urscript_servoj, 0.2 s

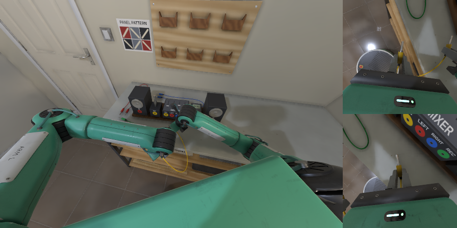R joints 28 35 -42 124 -142 97 29, 498 -150 60, 31 16 -94, 45 -89 0, 14. L joints 78 8 -100 123 -119 101 143, 379 -27 91, 29 13 -95, 46 -89 2, 14. Torso joints 646. Base. Camera 130 -24 635, 64 -18 -75, -28 -96 0
servoj([0.4887, 0.6085, -0.7411, 2.1700, -2.4712, 1.6875, 0.5094]) # right
rq_move(224) # right
servoj([1.3587, 0.1416, -1.7535, 2.1397, -2.0786, 1.7587, 2.4998]) # left
rq_move(224) # left
set_torso([0.646])
set_base([0.000, 0.000, 0.0000])

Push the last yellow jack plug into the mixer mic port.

servoj([0.6540, 0.6319, -0.7901, 2.1795, -2.3819, 1.7492, 0.6521]) # right
rq_move(255) # right
servoj([1.4138, 0.2358, -1.6815, 2.2487, -2.0580, 1.7017, 2.4091]) # left
rq_move(255) # left
set_base([0.000, 0.000, 0.0001])
